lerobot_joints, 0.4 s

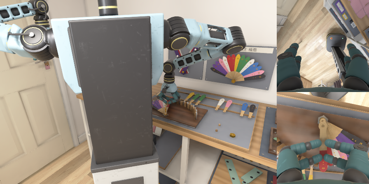R joints 38 82 -78 132 57 -66 2, 289 -289 853, 0 0 -100, 59 81 0, 5, tips 19 -10 109, 19 11 109, -19 9 107, -19 -9 107. L joints 147 76 -125 123 -69 101 -45, 362 306 1165, 0 0 -100, 0 -100 0, 112, tips 19 66 131, 19 -66 131, -19 -66 131, -19 66 131. Torso joints 769. Base. Camera -574 8 1322, 91 -13 -40, -16 -99 -5
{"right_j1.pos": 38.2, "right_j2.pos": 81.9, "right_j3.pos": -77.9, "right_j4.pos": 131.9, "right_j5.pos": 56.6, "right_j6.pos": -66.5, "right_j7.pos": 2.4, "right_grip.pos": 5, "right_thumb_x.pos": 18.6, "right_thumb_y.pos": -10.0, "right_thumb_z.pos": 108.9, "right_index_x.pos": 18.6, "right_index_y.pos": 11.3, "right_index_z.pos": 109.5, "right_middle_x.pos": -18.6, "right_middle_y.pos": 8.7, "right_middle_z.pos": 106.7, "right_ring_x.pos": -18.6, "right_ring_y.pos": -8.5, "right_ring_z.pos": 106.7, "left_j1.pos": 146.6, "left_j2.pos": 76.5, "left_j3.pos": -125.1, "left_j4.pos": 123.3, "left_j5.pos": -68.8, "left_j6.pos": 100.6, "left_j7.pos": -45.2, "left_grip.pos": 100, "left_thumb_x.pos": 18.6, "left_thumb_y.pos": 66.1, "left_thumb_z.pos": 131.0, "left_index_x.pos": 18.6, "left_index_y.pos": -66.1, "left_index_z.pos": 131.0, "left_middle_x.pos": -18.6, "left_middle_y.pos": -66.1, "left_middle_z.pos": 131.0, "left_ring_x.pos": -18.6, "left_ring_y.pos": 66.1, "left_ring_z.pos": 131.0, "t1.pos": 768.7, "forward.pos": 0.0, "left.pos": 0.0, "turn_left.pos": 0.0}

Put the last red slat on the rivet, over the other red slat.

{"right_j1.pos": 37.9, "right_j2.pos": 81.6, "right_j3.pos": -78.1, "right_j4.pos": 132.4, "right_j5.pos": 55.5, "right_j6.pos": -67.2, "right_j7.pos": 3.5, "right_grip.pos": 0, "right_thumb_x.pos": 18.6, "right_thumb_y.pos": -7.8, "right_thumb_z.pos": 107.7, "right_index_x.pos": 18.6, "right_index_y.pos": 6.2, "right_index_z.pos": 106.2, "right_middle_x.pos": -18.6, "right_middle_y.pos": 8.6, "right_middle_z.pos": 106.8, "right_ring_x.pos": -18.6, "right_ring_y.pos": -8.4, "right_ring_z.pos": 106.8, "left_j1.pos": 146.6, "left_j2.pos": 76.5, "left_j3.pos": -125.1, "left_j4.pos": 123.3, "left_j5.pos": -68.8, "left_j6.pos": 100.6, "left_j7.pos": -45.2, "left_grip.pos": 100, "left_thumb_x.pos": 18.6, "left_thumb_y.pos": 66.1, "left_thumb_z.pos": 131.0, "left_index_x.pos": 18.6, "left_index_y.pos": -66.1, "left_index_z.pos": 131.0, "left_middle_x.pos": -18.6, "left_middle_y.pos": -66.1, "left_middle_z.pos": 131.0, "left_ring_x.pos": -18.6, "left_ring_y.pos": 66.1, "left_ring_z.pos": 131.0, "t1.pos": 768.7, "forward.pos": 0.0, "left.pos": 0.1, "turn_left.pos": 0.0}
